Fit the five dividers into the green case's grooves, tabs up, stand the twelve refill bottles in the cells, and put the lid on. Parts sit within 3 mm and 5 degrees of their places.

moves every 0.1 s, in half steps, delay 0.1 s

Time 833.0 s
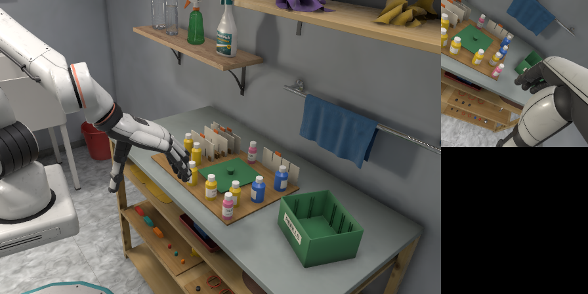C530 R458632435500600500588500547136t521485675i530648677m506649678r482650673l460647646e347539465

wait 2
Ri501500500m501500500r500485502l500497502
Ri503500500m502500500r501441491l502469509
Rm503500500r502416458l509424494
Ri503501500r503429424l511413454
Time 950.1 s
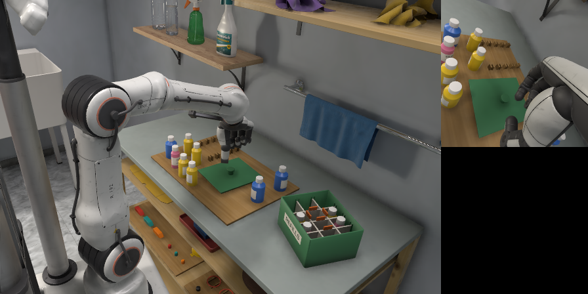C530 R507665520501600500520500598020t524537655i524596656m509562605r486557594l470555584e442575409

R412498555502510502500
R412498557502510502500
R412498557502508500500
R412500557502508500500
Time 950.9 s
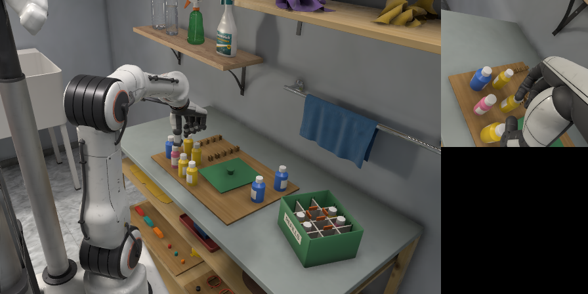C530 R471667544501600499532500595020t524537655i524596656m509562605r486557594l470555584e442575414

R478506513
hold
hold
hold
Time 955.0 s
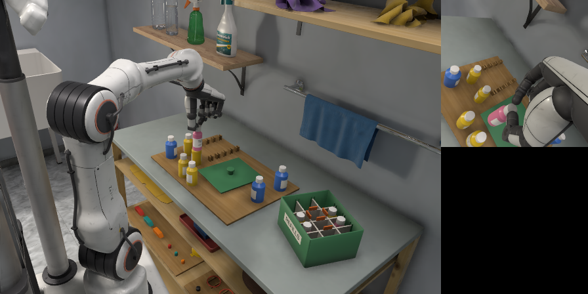C530 R490645529499600500547500588006t524547655i527584657m509564589r486560580l469559573e439575403

R582502426498520498500
R582500426498520498500
R582502426498520498500
R582502426498518498500
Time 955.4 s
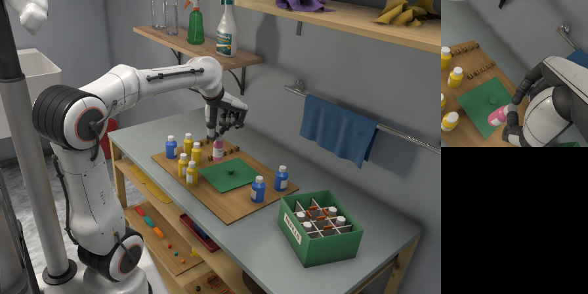C530 R510646512499600501561499580006t524547655i527584657m509564589r486560580l469559573e434576398

R582502426496518497500
R580502428496520499500
R580502428498520500500
R582502426498520498500
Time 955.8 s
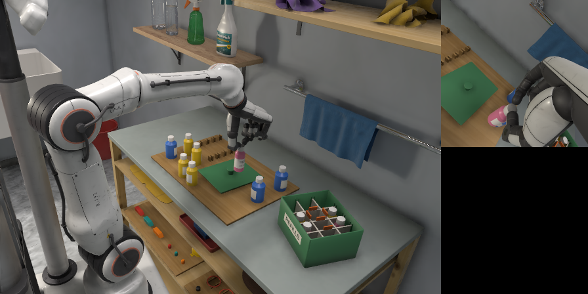C530 R527646496499600501571500570006t524547655i527584657m509564589r486560580l469559573e432576399

R585502424498520498500t503518491r499501499l500500499
R582502426498520498500
R582502426496520497500
R582502426496520497500
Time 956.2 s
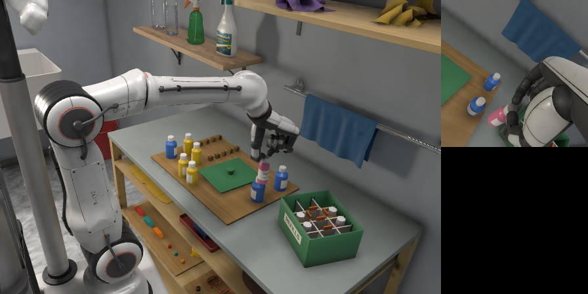C530 R542647483499600501579500561006t525547655i527584657m509564589r485561579l469559572e433575402

R582502426498518498500
R582502426498518498500
R580502426498520498500
R582504426498520498500
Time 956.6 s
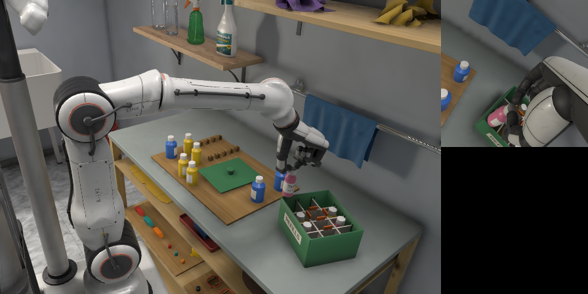C530 R560647467499600501587501550006t525547655i527584657m509564589r485561579l468559572e438575406

R582506428498516498500
R578510430498514498500
R562510442498510498500
R544508459
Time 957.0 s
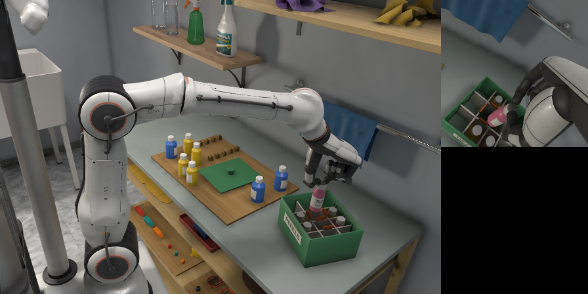C530 R578649451498600501592501539006t525547655i527584657m509564589r485561579l468559572e450575410

R523504479
hold
hold
R498498500498502498500
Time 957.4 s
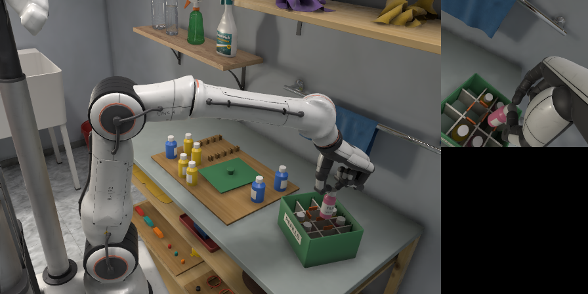C530 R581650448499600501592501539006t525547655i527584657m509564589r485561579l468559572e452576410

hold
hold
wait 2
R498498500
R496498501
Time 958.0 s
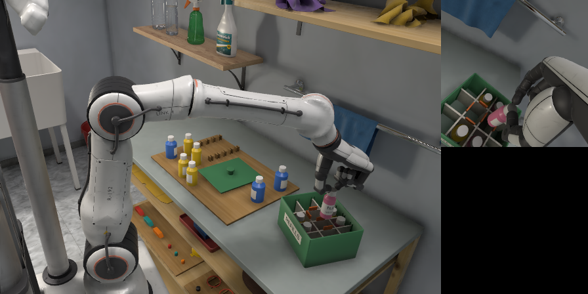C530 R581650448500600500593500538006t525547655i527584657m509564589r485561579l468559572e452576410

hold
hold
hold
R502516498
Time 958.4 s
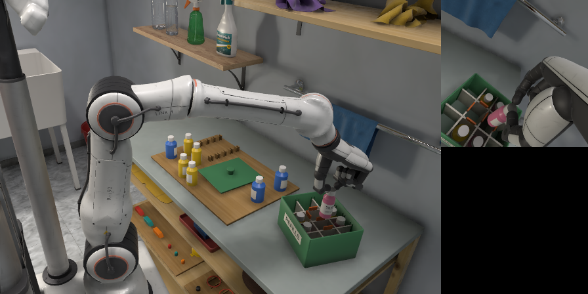C530 R581650449500600500593500538006t525547655i527584657m509564589r485561579l468559572e451576410

R504534497500498500500
R503546496
R500548498
R496558499500500498500
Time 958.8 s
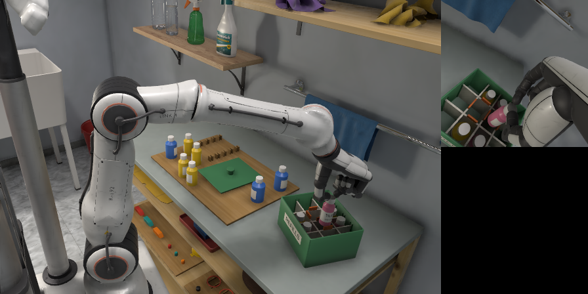C530 R582659448500600500592500539006t525547655i527584657m509564589r485561579l468559572e454576410

R494568499501500496500
R494570499501500494500
R494566499501500494500
R496548499
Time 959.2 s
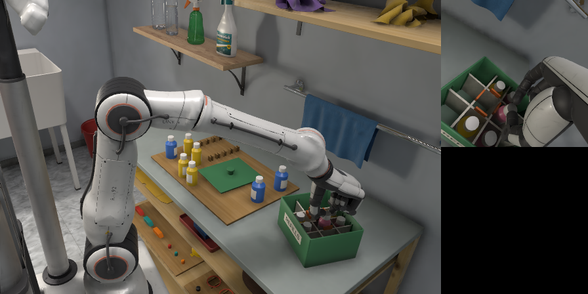C530 R581674448502600500592498539006t525547655i527584657m509564589r485561579l468559572e456576411

R498530498t504517491
R498512498
hold
hold
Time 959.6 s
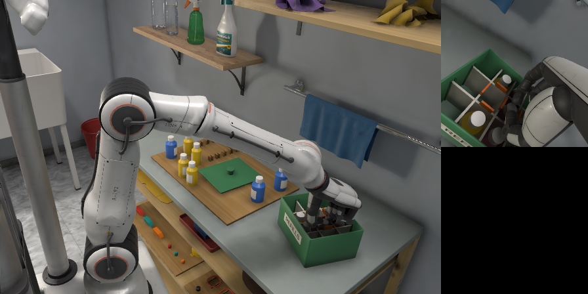C530 R581678448503600500592497539006t527547655i527584657m509564589r485561579l468559572e457576411

R498500500500502500500t501509496i501492496
Rt499500500i500499500
Rt500499500i500501500
R498498500t500498500i500502500
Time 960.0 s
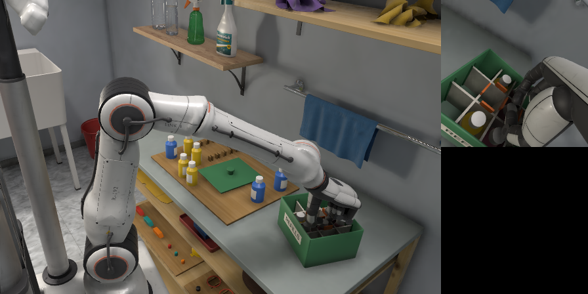C530 R581678448503600500592497538006t527547655i527584657m509564589r485561579l468559572e456576411

R498490500t500497500i500503500
R500478500t500496500i500504500
R500456498t499492500i499509500m500498507r500499502l500499502
R496440501t498493500i498509499m500497510r500497509l501497508
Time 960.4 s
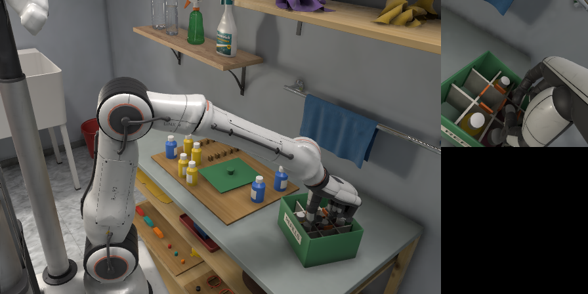C530 R581675448503600500592497538011t527543655i527588657m509564589r485561579l468559572e456576411

R471442518t498496500m500499512r500498507l501498505
R444462539t498499500m500500509l502498508
R424480555500502500500i499500500r501498505l501499506
R413494563500504502500m500500503
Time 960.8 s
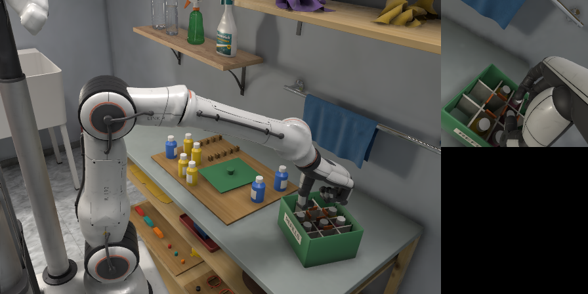C530 R573665454504600500593497538020t524538655i525596656m509562603r485558587l469556580e448575409

R409500567r500498504
R409500567502502502500r500500503l501500501
R409500565501504504500
R407500566r500501502
